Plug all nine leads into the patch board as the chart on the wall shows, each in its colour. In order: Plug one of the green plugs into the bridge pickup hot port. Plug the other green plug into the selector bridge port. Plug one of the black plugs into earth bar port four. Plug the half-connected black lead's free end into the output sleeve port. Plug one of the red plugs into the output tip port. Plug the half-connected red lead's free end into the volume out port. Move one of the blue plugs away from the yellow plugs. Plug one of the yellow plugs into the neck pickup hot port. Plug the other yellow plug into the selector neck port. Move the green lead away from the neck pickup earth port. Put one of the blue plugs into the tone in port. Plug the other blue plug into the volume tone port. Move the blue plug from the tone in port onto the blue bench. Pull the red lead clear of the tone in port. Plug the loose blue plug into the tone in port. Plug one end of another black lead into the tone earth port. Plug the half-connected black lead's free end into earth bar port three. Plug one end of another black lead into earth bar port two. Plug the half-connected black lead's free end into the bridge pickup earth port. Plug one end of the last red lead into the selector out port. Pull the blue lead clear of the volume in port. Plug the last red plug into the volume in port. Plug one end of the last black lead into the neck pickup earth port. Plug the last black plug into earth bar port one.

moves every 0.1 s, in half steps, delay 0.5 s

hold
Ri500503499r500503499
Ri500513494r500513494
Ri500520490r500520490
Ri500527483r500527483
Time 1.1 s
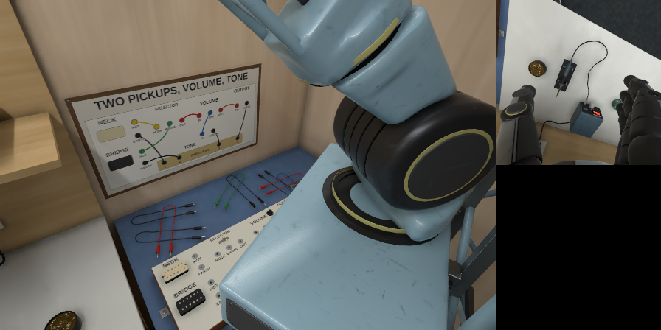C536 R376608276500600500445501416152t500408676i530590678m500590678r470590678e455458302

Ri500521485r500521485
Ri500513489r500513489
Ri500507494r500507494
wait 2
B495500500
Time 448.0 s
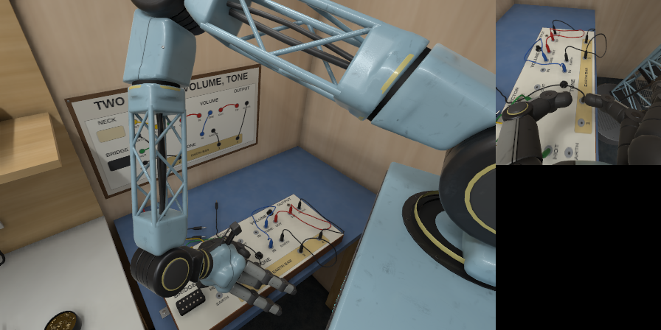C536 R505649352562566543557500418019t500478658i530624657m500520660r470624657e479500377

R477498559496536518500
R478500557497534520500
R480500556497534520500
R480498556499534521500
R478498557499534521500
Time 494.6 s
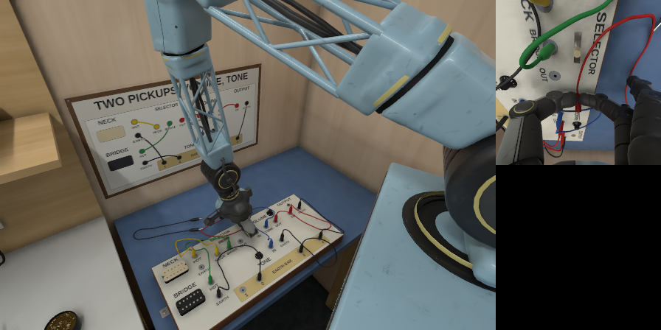C536 R499669394522596516442500581001t500486658i530594676m500510660r470595676e474489363

R495500497493500512500t500509495m500485492
R491496492482500524500t500499500m500499500
R489498488477500530500m500501500e539484548
R489500491478500531500e543492555
R493504493485500521500t500499499m500501499e528500539
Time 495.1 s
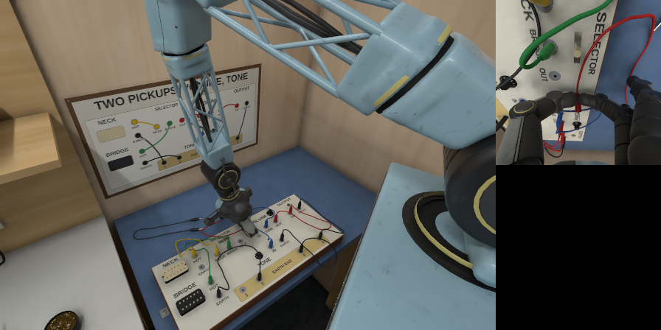C536 R499669394522596516442500581000t500486658i530594676m500510660r470595676e474489363

R496504495t500498500m500501500e512504519
Rt500494500i500504498m500506500r500504498e503504507
R500502500t500494500i500516492m500507500r500515492
Rt500496500i500520489r500517491
Ri500519488r500516490
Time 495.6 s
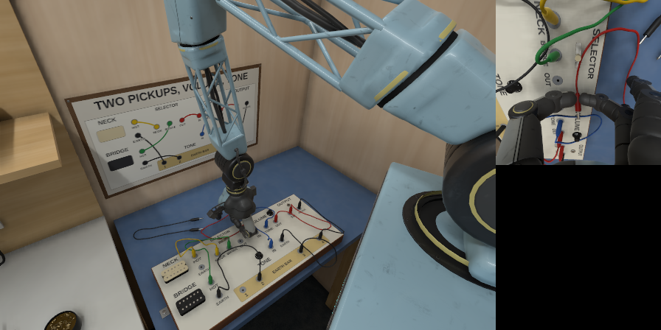C536 R497669392502600501442500581003t500485658i530594676m500511661r470595676e481487371

Ri500514490r500515489
Ri500510492r500512491
Ri500506495r500508493
R500502500i500503497e499502502
R500504500r500503498e497504501
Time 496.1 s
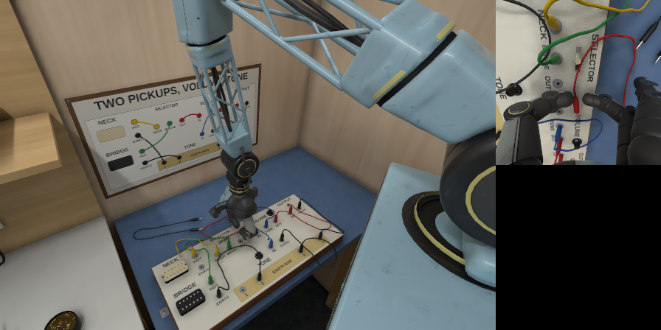C536 R496669391500600500442500581015t500479658i530611668m500518660r470610668e481487372

R500504500r500503497e497506501
R500504500i500504497r500504496e497504498
Rr500502498e498502499
Ri500502498r500501499
hold
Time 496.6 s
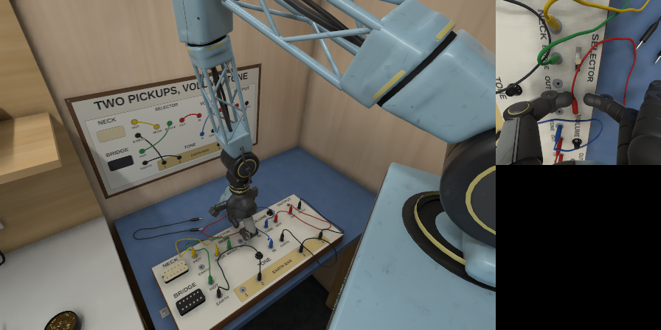C536 R496670391500600500442500581016t500479658i530623659m500519660r470621660e481487372

hold
R500500500t500501500
R504500498
R507500497
R510500499
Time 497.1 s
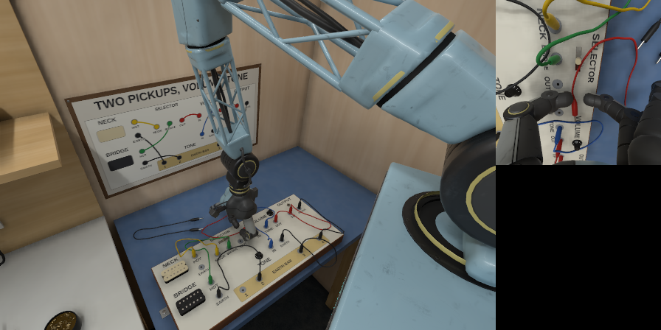C536 R496670391500600500442500581016t500479658i530625657m500518660r470625657e481488372

R514500504
R513502506
R508502505
R505502503t500499500
hold
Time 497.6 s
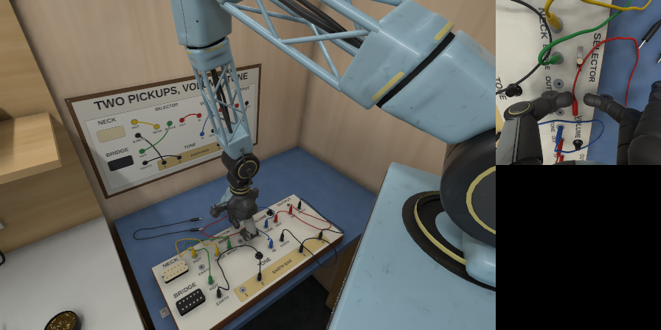C536 R497670391500600500442500581015t500480658i530624657m500518660r470625657e480488371

hold
hold
R503502502t500503500m500497500
R505504503t500505500m500495500
hold
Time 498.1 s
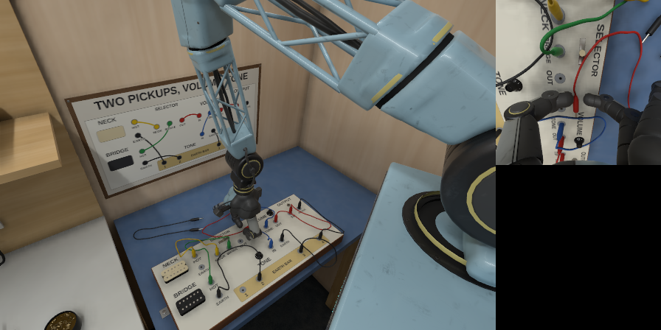C536 R499670392500600500442500581015t500480658i530624657m500518660r470625657e480489371

R502504501t500504501m500496501
Rt500503501m500496501
R500506500t500503501m500496501
Rt500501498i500499501m500495497r500499501
Rt500508495i500494505m500485491r500494505
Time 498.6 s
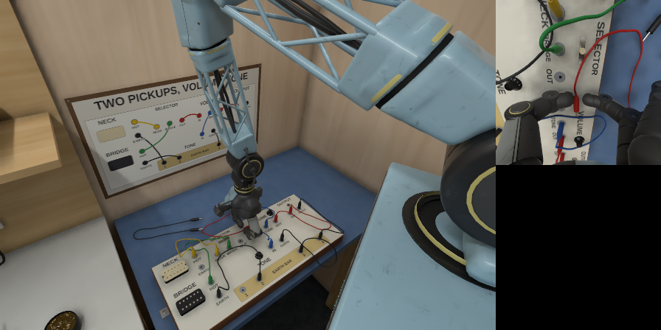C536 R500670392500600500442500581009t500483657i530624657m500515659r470625657e480489372

Rt500511493i500493506m500481488r500493506
Rt500508496i500492506m500487493r500492506
Rt500507497i500492506m500488494r500492506
Ri500492505r500492506
Rt500505498i500493504m500492496r500494504
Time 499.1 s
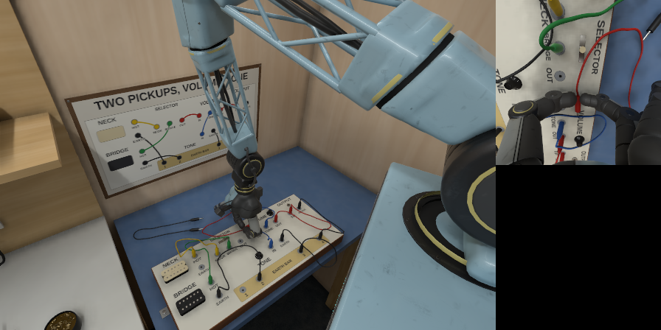C536 R500671392500600500442500581003t500485657i530624658m500511659r470624657e480489372

Rt500503500i500497502m500496499r500497502
R502500501t500501500i500503499m500498500r500502499e500500500
R502494501i500505497r500505497e503494499
R502486501i500505497r500505497e511484502
R500476500t500502499i500503497m500496498e518474504
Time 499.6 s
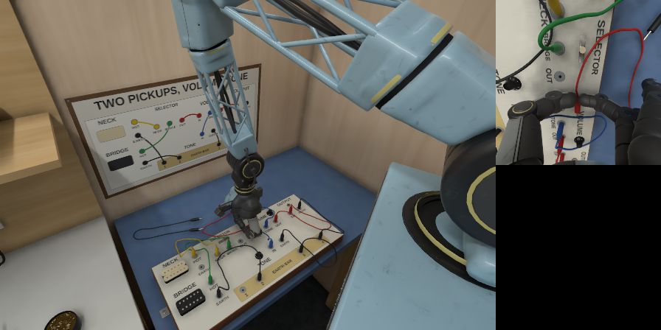C536 R500671392500600500442500581001t500486656i530613666m500510658r470613666e480489372

R500468500t500503499i500501499r500501499e525464506
R500468500i500499501m500495498e527462505
R500478500t500504499i500496503m500494497r500498501e522474507
Rt500504498m500493496r500495503e511490505
Rt500505498i500497502m500492496r500493504e503498502
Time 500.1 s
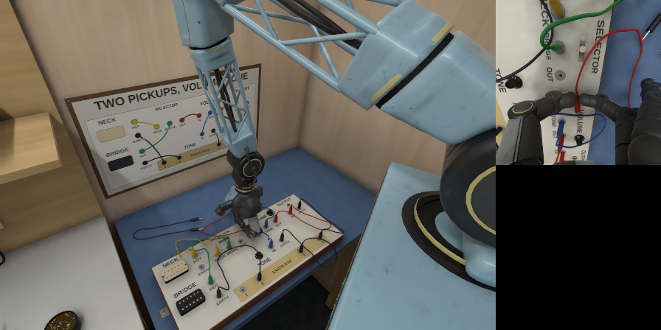C536 R500669392500600500442500581002t500485657i530614666m500511659r470615665e481488372

Ri500496502m500491495r500492505e502500501
Rt500506497i500495503m500490495r500494504e502500501
R500500500i500494503m500489494r500494504e500500500
R500500500t500507497i500493504r500495503
Rt500508496i500493504m500488493r500495503
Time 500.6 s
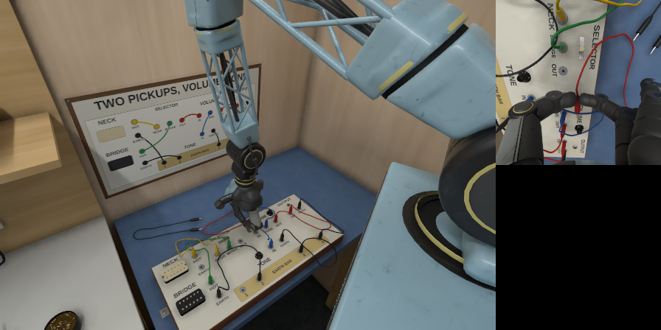C536 R500663392500600500442500581001t500486657i530611667m500511660r470612667e486481373

Ri500494503m500487493r500495502
Ri500495503m500487492r500495502
Rt500508496i500495502m500487493r500496502
hold
Ri500497501r500498501
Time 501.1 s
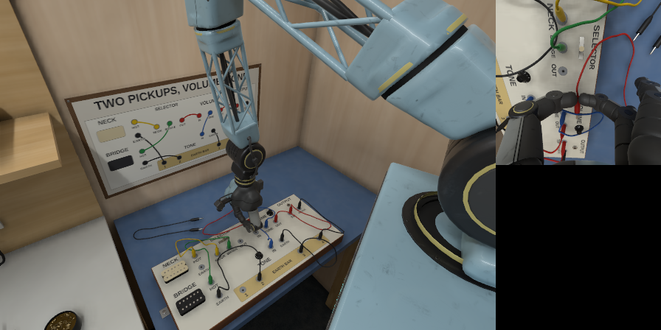C536 R500663393500600500442500581001t500486657i530605671m500510660r470603672e486481373

hold
hold
hold
hold
hold
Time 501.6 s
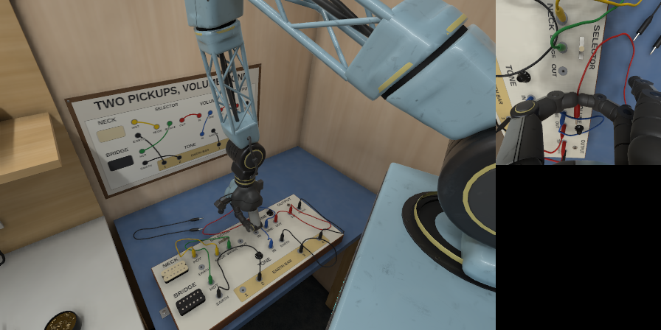C536 R500663392500600500442500581000t500488657i530596676m500508659r470597675e486481373

hold
hold
hold
hold
hold
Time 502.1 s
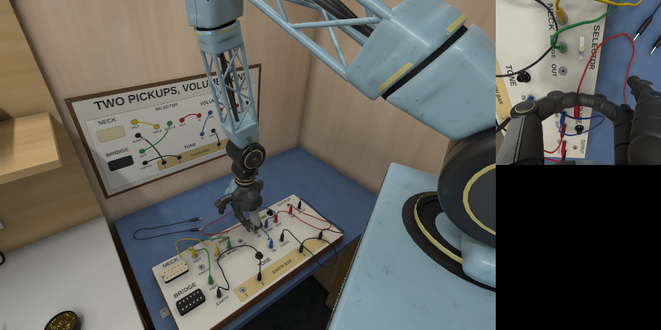C536 R500663392500600500442500581000t500488657i530595676m500508659r470595676e486481373

hold
hold
hold
hold
hold
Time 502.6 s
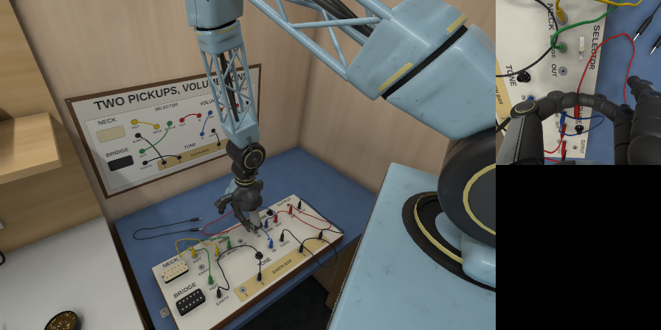C536 R500663392500600500442500581000t500488657i530595676m500508659r470595676e486481373

R487504494
R477512488
R471520486
R472522488
R482520491
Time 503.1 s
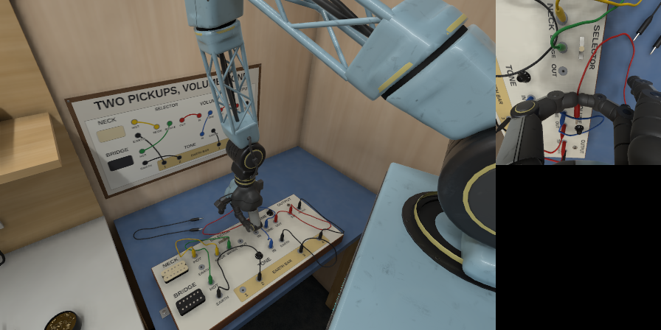C536 R500663392500600500442500581000t500488657i530595676m500508659r470595676e486481373

R493516496
R498508499502500501500
hold
R500500500
hold
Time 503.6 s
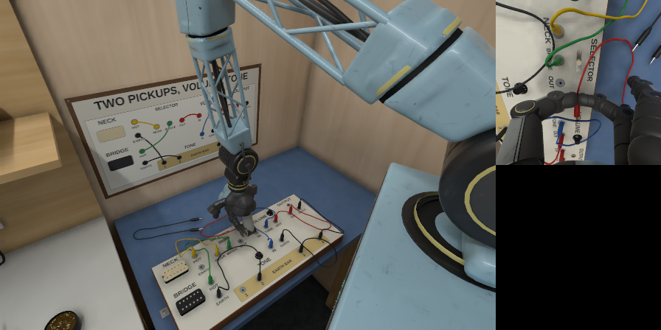C536 R494667390500600499442501581000t500488657i530595676m500508659r470595676e482485370

Rt500508496m500488493
R500502500t500504497i500507497m500493495r500507497
Rt500496500i500517491m500504499r500517491
R500502500t500490500i500522487m500511500r500525484
Rt500489501m500512501r500521485
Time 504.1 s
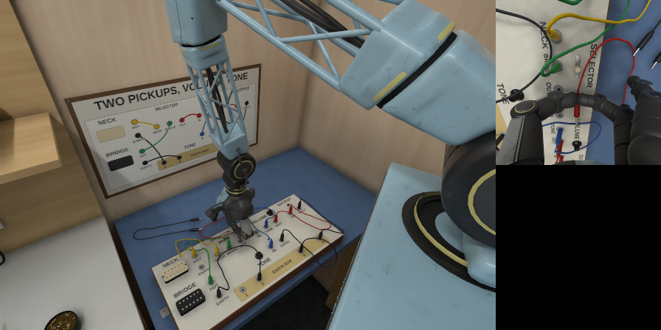C536 R494669389500600500442500581000t500488657i530595676m500508659r470595676e479487369

Rt500492501i500514489r500513489
R500498500t500497501
R500496500t500499500
R500494500
R500492500r500501500
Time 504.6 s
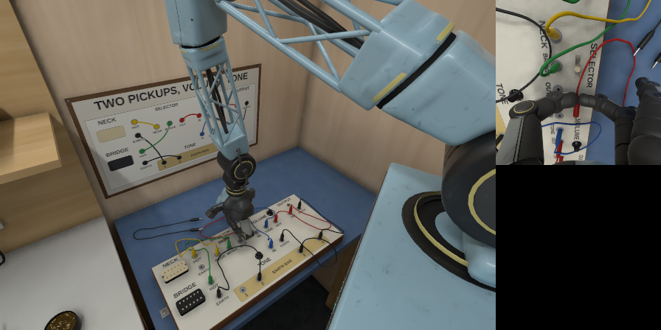C536 R494669390500600500442500581007t500483657i530614666m500514659r470616665e479487368

R500488500
R503486502e522480514
R505484503e524480518
Re518486513
Re505496503
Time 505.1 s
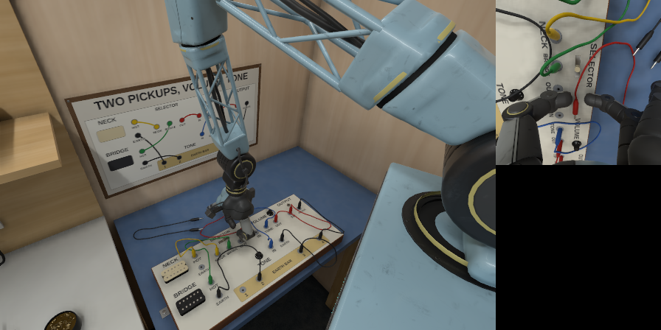C536 R494669390500600500442500581019t500478658i530624657m500520660r470624657e480486368

hold
R500498500
R503498502
R507502504
R513504506
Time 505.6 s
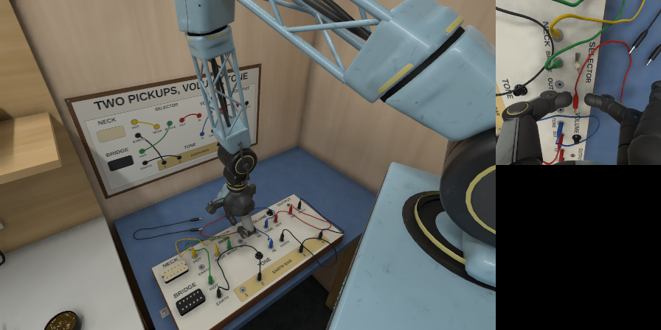C536 R494666390500600500442500581019t500478658i530624657m500520660r470625657e483483371

R515504507
R512506507
R505514503
R502522501
R500520500
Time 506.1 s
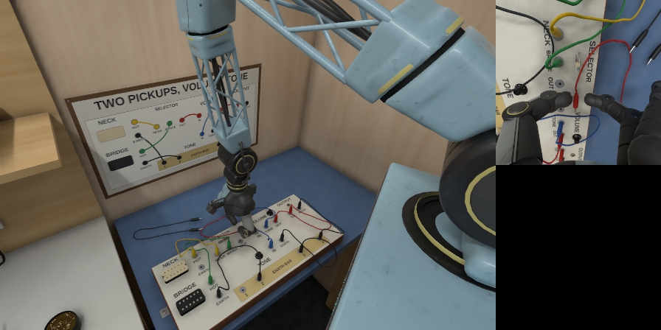C536 R495666390500600500442500581019t500478658i530624657m500520660r470625657e483483371

R500514500
R500506500
hold
hold
Rt500503500m500497500
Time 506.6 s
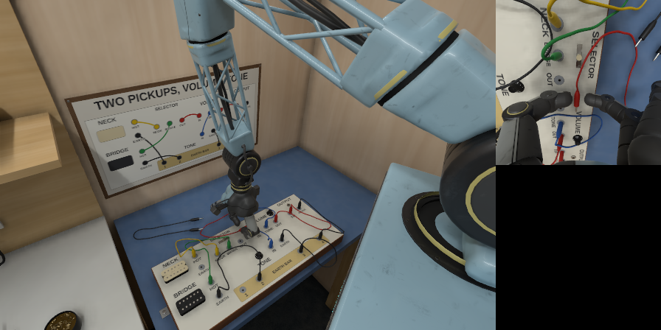C536 R497669392500600500442500581019t500478658i530624657m500520660r470625657e480488371

R500502500t500505500m500495500
hold
Rm500496501
Rt500503501m500496501
Rm500496501
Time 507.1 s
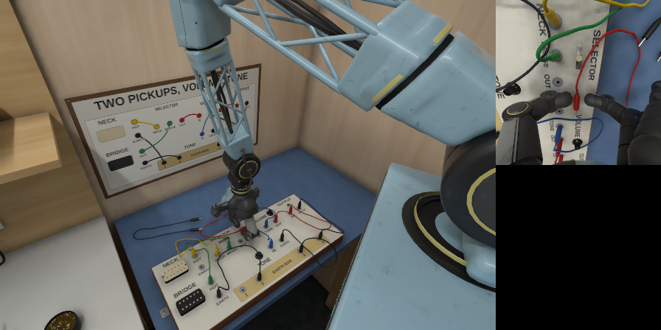C536 R497670392500600500442500581018t500478657i530624657m500520660r470625657e480489370

Rt500503500m500495500
Rt500502498i500499501m500495497r500499501
Rt500508494i500494505m500485490r500496503
Rt500510493i500493506m500482488r500493506
Rt500508496i500492506m500487493r500493506
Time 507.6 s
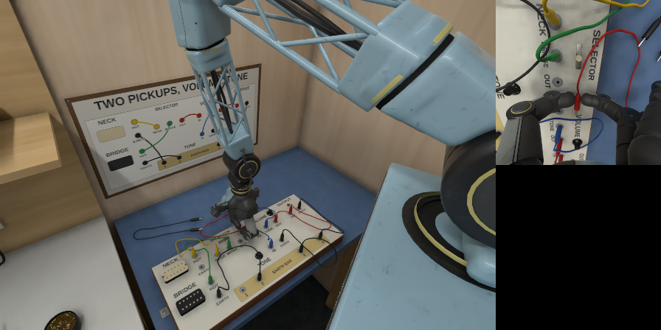C536 R497670392500600500442500581007t500483658i530624657m500513660r470625657e480489370

R500502500t500507497i500492506m500489495r500492506
Rt500504498i500493505m500493497r500496503
R500504500t500502500i500496503m500496499r500499500
Ri500499500r500499500
Rt500502500i500502499m500497499r500499500
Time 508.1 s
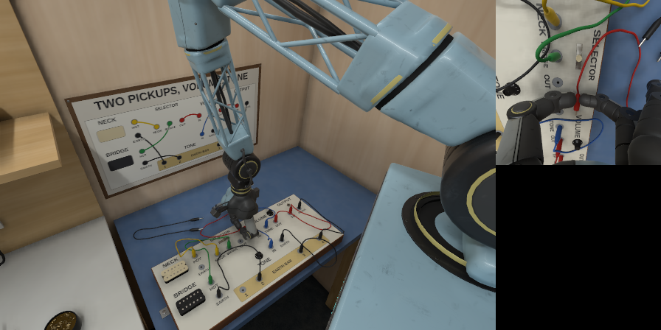C536 R497671392500600500442500581003t500485656i530618663m500511658r470619662e479489370

Ri500504497r500501499
hold
Ri500503498r500503498
hold
R500502500
R500498500
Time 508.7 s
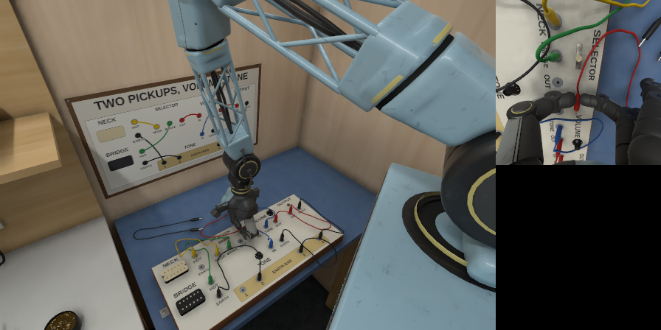C536 R497671392500600500442500581004t500484657i530614665m500512659r470614665e479489370

R500492500m500496499
R500482500
R500472500
R500466500t500503498m500496498
R500470500t500504498m500495498
Ri500499500m500494497r500499501
Rt500505498i500499501m500493497
Ri500498502m500492496r500498502
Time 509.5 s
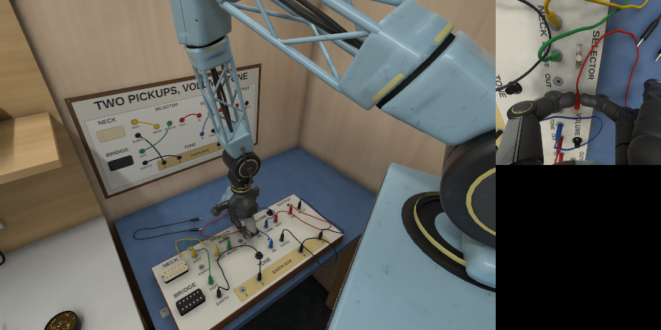C536 R497668392500600500442500581003t500484657i530617664m500511659r470616664e482485370

Rt500506497i500497502m500491496r500497502
R501494498496500502500t500507496i500500499m500490495
R499486497494500506500
R501480498492500514500t500508496i500498501m500488494r500498501
R501476494485500521500
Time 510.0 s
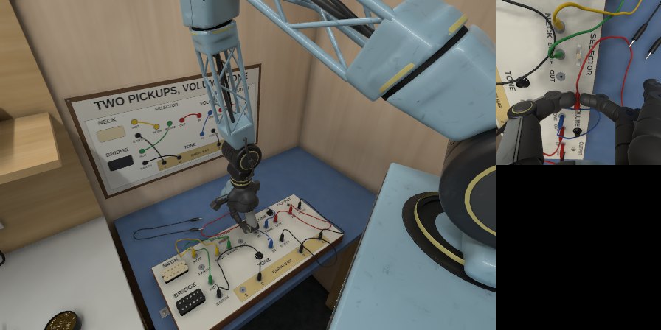C536 R497663392500600500442500581003t500485658i530617664m500511660r470616664e485481371

R499480490480500528500t500509495i500495503m500487493r500498501
R499490490478500531500t500510494i500496503m500486492r500498501
R498500487477500533500m500485491r500498501
R495502485475500532500
R498502485475500532500t500511493i500498501m500484490r500498502
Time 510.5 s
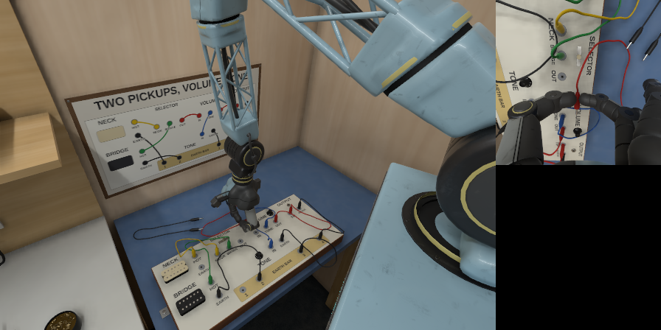C536 R497660391493600495441500581003t500485658i530614665m500511660r470612667e492477376

R500502486477500533500
R498504485476500535500t500512492i500498502m500482489r500498502
R497504486476500535500
R497504486475502532500t500513492i500497502m500481488r500498501
R496504483475502532500i500499500m500480488r500498501
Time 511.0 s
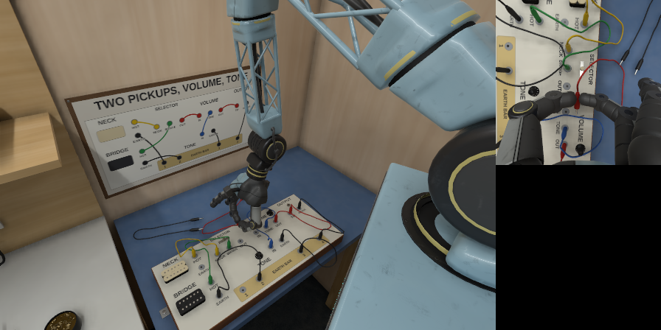C536 R495658387468592477441500581003t500485658i530609668m500511661r470609668e507481392

R496504483477500533500t500514491m500479487r500497501
R496504483476500535500i500498501m500479486r500498501
R497504486476500535500
R497506489477500533500t500515490i500496502m500478485r500498501
R498506492479500530500
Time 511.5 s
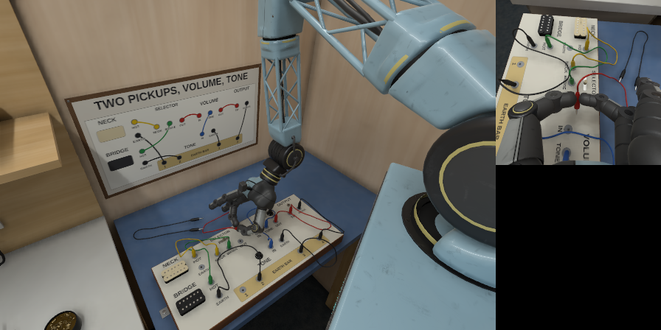C536 R494659383445573460442500581003t500485658i530606671m500511661r470606671e521495408

R500504493484502523500t500516489i500497502m500476484r500497502
R499502494488502516500e521544515
Rt500517489i500497501m500475483r500497501
R498502499498500503500
R500500500t500518488i500498501m500474481r500498501
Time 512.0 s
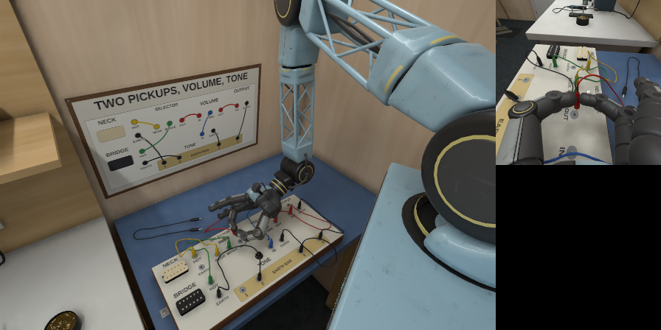C536 R493659379428545448441500581003t500485659i530603672m500511661r470603672e535514420

hold
Rt500518487i500498501m500472480r500498501
hold
Rt500519486i500497501m500471478r500497501
hold
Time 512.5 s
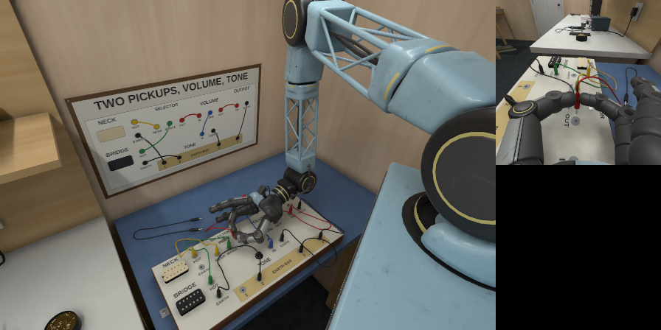C536 R492659378424534445442500581002t500485659i530599674m500511661r470599674e538520422

hold
hold
hold
hold
hold
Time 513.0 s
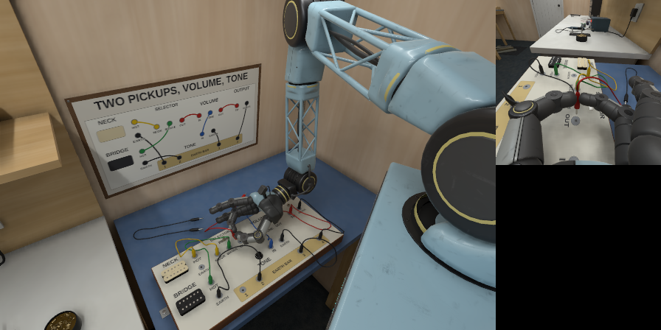C536 R493659378424534445442500581002t500485659i530596675m500511661r470596675e538520422

Ri500499501m500471479r500499501
hold
hold
hold
hold
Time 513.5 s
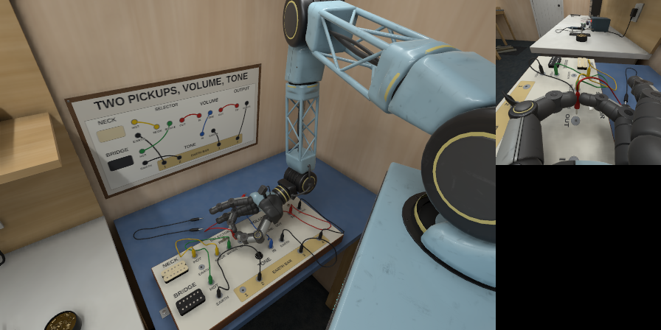C536 R493659378424534445442500581002t500485659i530596675m500511661r470596675e538520422

hold
hold
hold
hold
hold
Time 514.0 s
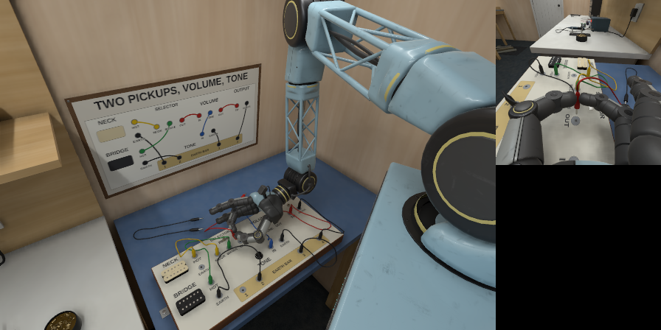C536 R493659378424534445442500581002t500485659i530595676m500511661r470595676e538520422

hold
hold
hold
hold
hold
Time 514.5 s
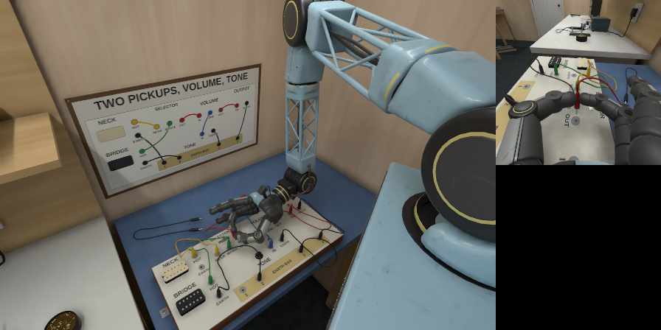C536 R493659378424534445442500581002t500485659i530595676m500511661r470595676e538520422

R507512504
R514522508
R510522506
R500514500
R497510498
